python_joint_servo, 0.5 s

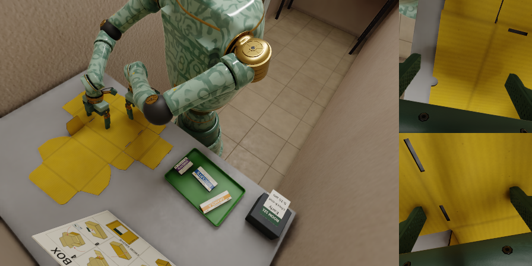R joints 46 35 -66 95 68 -88 62, 474 -174 17, 22 7 -97, -31 95 0, 109. L joints 78 -7 -111 95 93 -91 66, 299 -89 60, 8 2 -100, 94 33 8, 110. Torso joints 361. Base. Camera 539 543 876, -40 -38 -84, -78 61 9
right.servo_j([0.796, 0.616, -1.145, 1.658, 1.194, -1.545, 1.082])
right.gripper.move(0.109)
left.servo_j([1.359, -0.130, -1.940, 1.653, 1.625, -1.593, 1.152])
left.gripper.move(0.110)
torso.move(0.361)
base.move(0.000, 0.000, 0.000)

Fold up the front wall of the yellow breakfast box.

right.servo_j([0.786, 0.593, -1.164, 1.619, 1.161, -1.533, 1.070])
right.gripper.move(0.110)
left.servo_j([1.258, -0.132, -1.983, 1.540, 1.518, -1.520, 1.059])
torso.move(0.360)
base.move(0.000, 0.000, -0.001)
